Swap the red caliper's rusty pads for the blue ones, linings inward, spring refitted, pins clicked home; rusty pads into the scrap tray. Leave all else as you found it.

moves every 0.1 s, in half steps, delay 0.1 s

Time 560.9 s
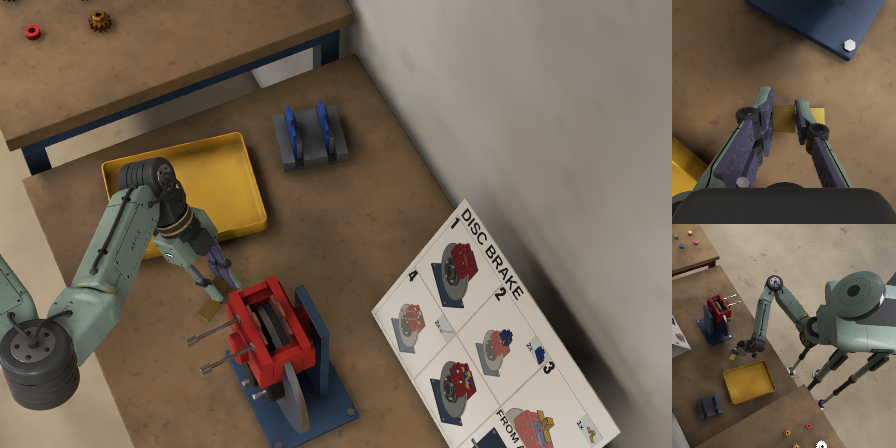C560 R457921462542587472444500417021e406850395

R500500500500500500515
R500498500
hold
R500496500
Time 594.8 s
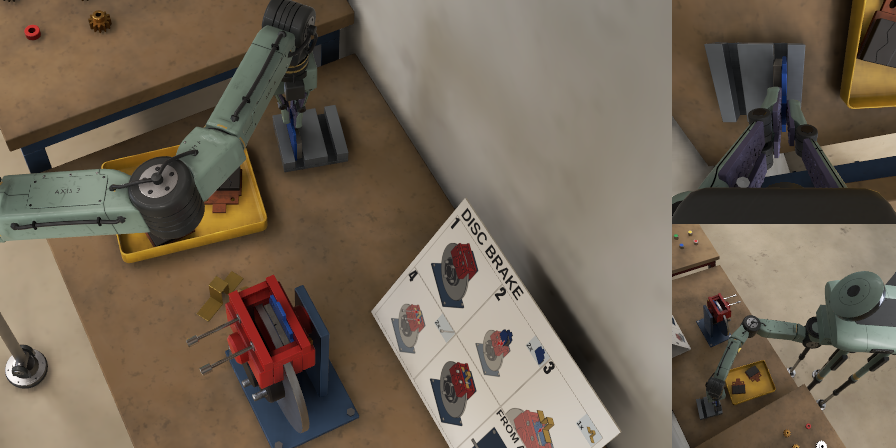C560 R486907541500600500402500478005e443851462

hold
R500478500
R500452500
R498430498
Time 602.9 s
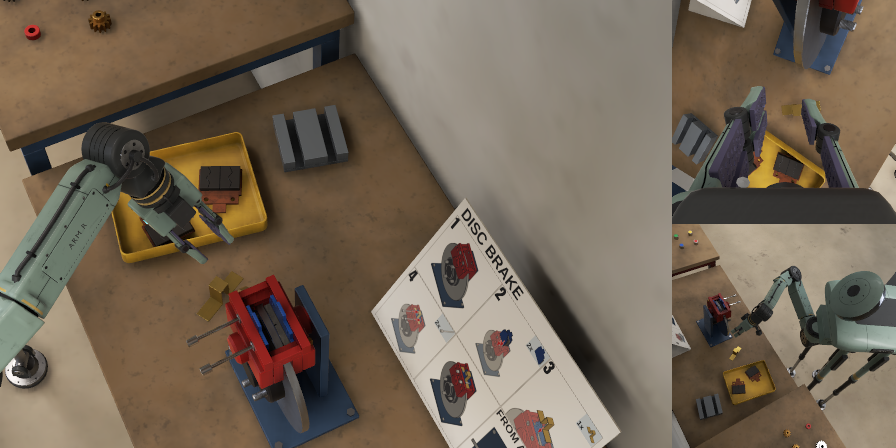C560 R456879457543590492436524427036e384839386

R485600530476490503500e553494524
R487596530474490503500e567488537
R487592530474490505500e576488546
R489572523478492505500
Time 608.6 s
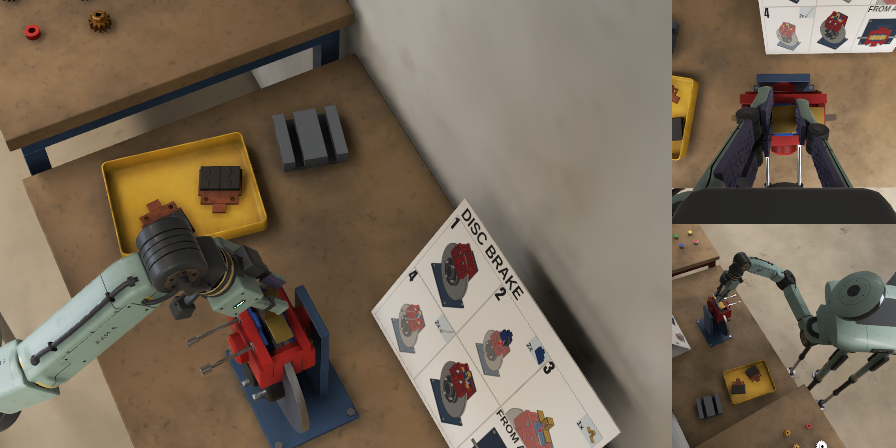C560 R483846419545587522544500410021e388849385

R496506502498500498500
R494514503494498497500
R494522501491498495500
R498528500489500495500
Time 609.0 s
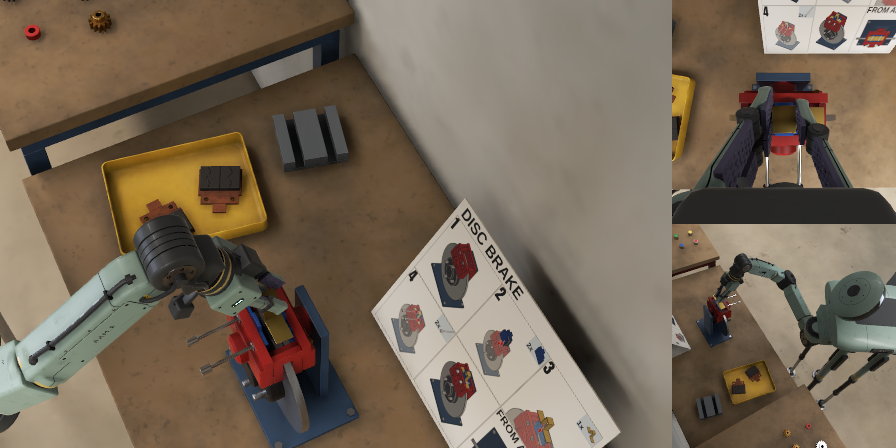C560 R482847420546586520544497410021e387850384

R498526500494500497500
R500522502
R498516504500500500500e494506497
R497510506e496500498
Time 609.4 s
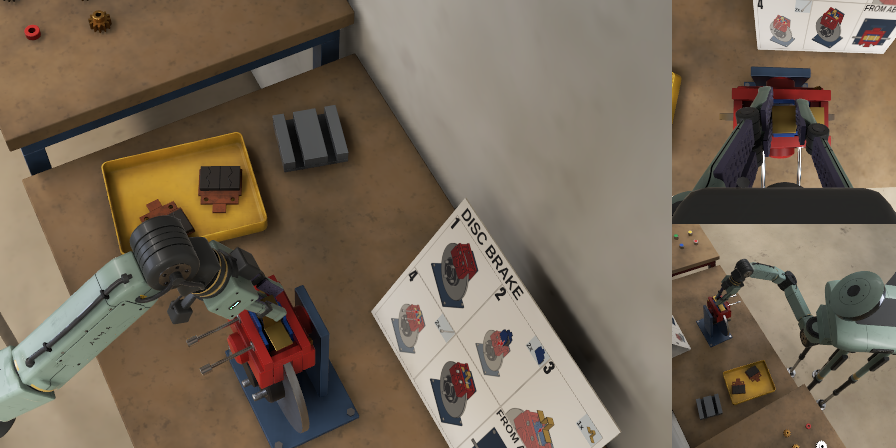C560 R482853420548586516545492411021e385854383

R496506502504500502500e496502498
R500508498509500505500
R502512496511500507500
R504510496511500505500
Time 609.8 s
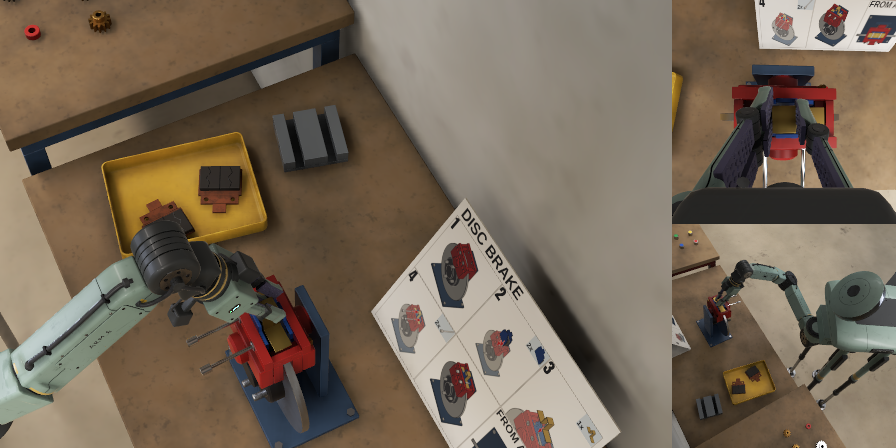C560 R481855420547586518544495410021e384854382

R502506498506500503500
hold
hold
R500500500500500500513
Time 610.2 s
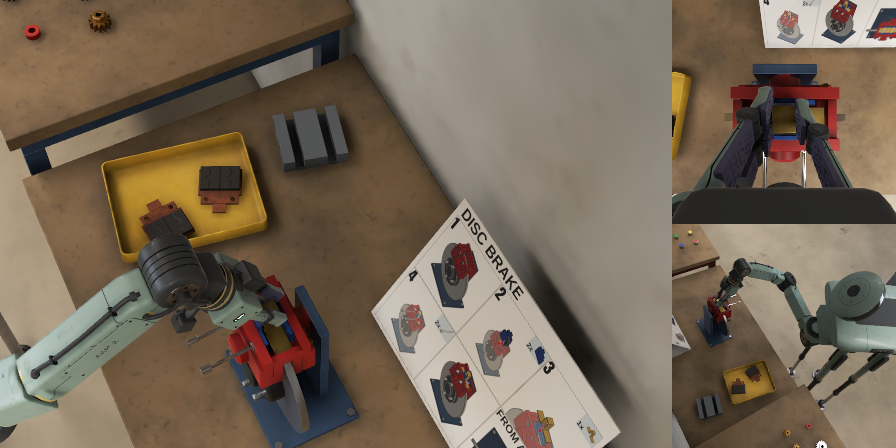C560 R482856420545587522544500410021e385856383

R500498500
hold
R498496498
R489480495
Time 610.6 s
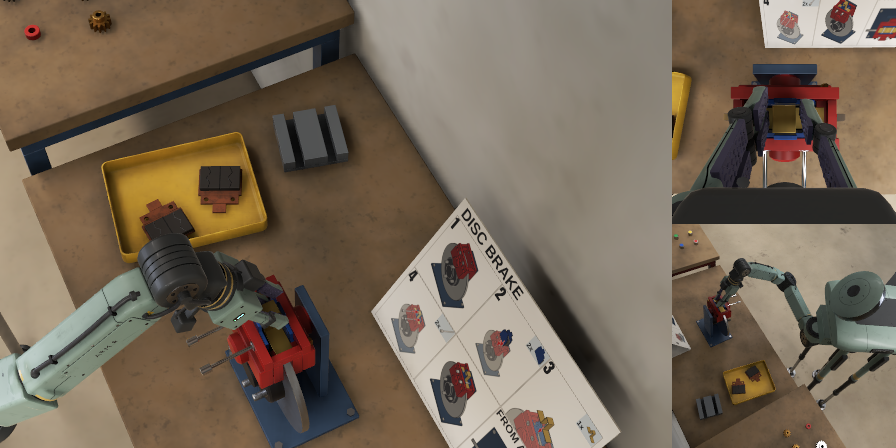C560 R482856420545587522544500410034e385856383

R479464490
R468460486502500498500
R458468485503500494490
R444490482507500489500e441528479
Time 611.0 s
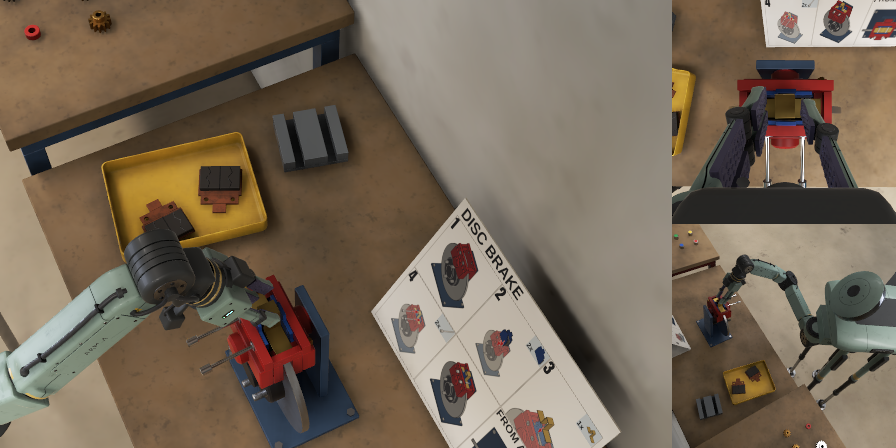C560 R478850418545586523544500410034e383853382

R427514482508500483500e418560473
R415530480510500479500e402586475
R413536482512500479500
R428540484510500485500
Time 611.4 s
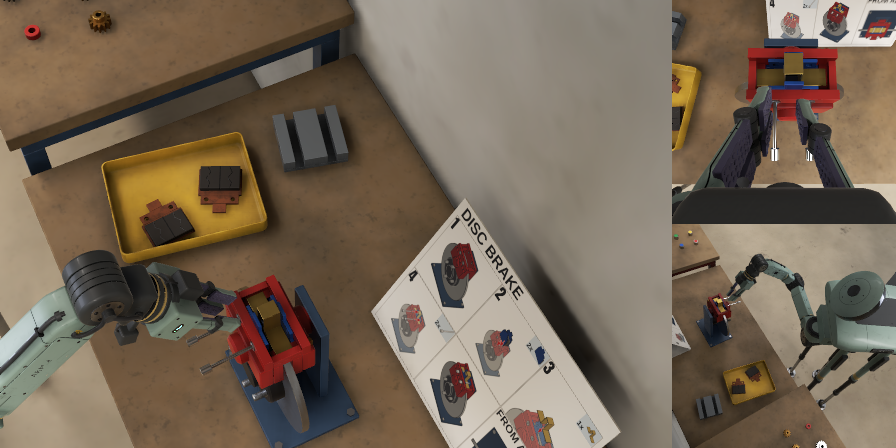C560 R461852413557577527544499410024e362870377

R450544488507500491500
R471548491504500496500
R483546494
R491538495e481528506
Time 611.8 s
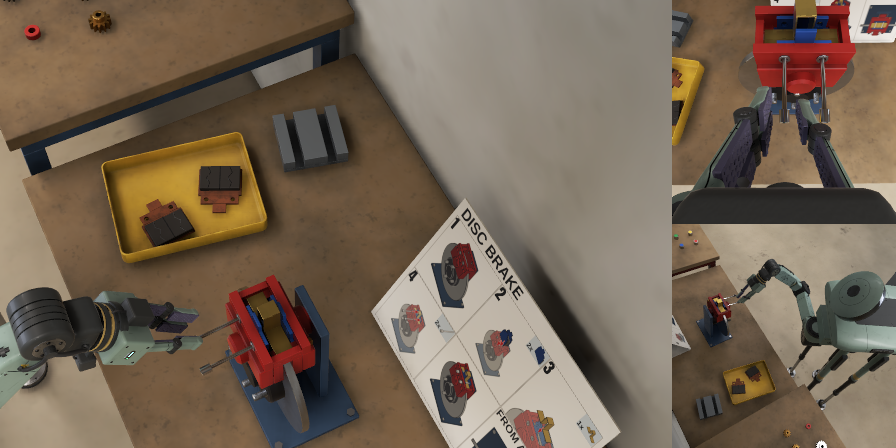C560 R451861411563572530543500410024e353885378

R494532497
R496520498
R498510498
hold
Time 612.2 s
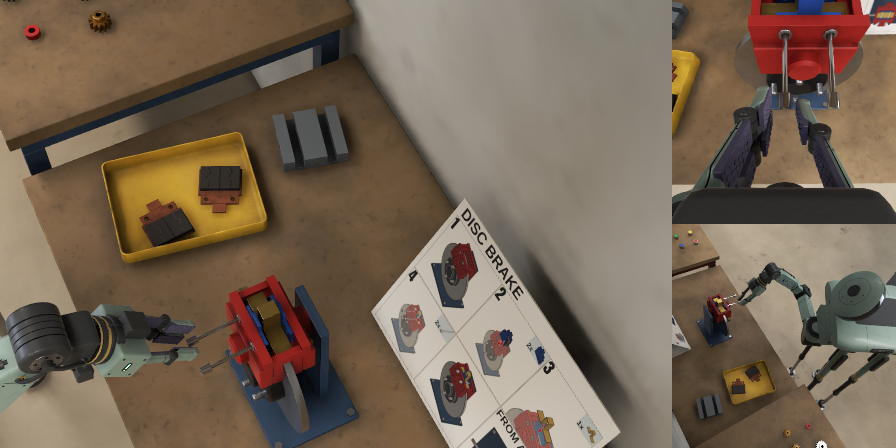C560 R450867411562572530544500410024e351888379

hold
R500500500500500500476
hold
hold
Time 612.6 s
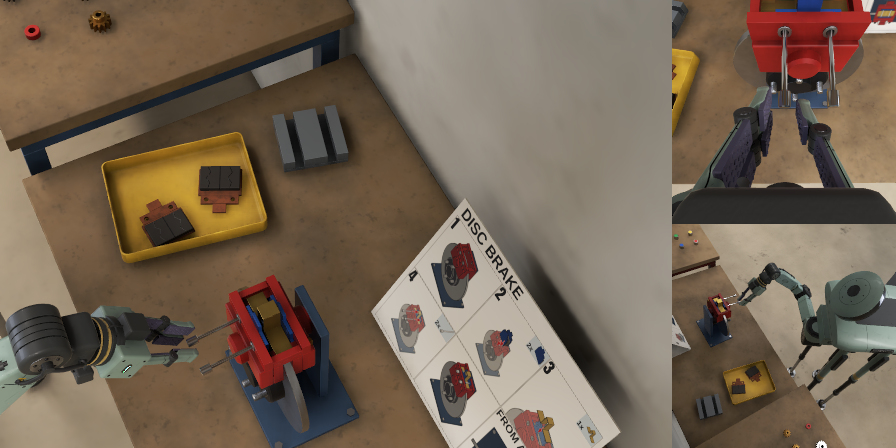C560 R450867410562572530544500410023e350888379

hold
hold
hold
hold
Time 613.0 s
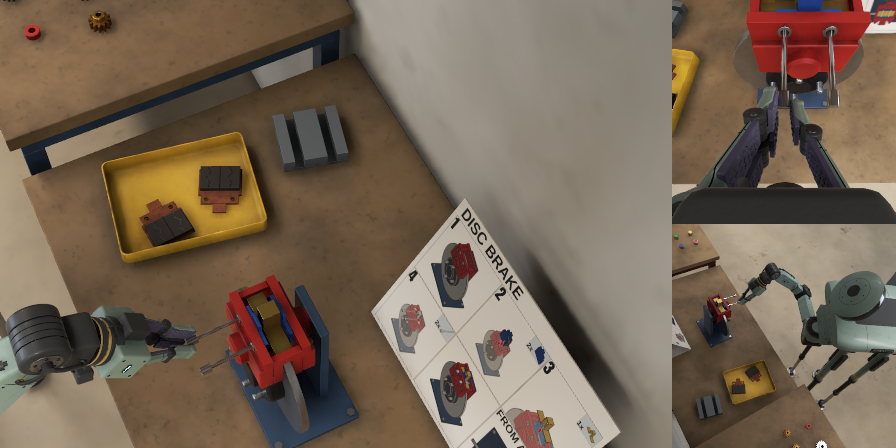C560 R450867410562572530544500410011e350888379

hold
hold
hold
R500490500493498511500
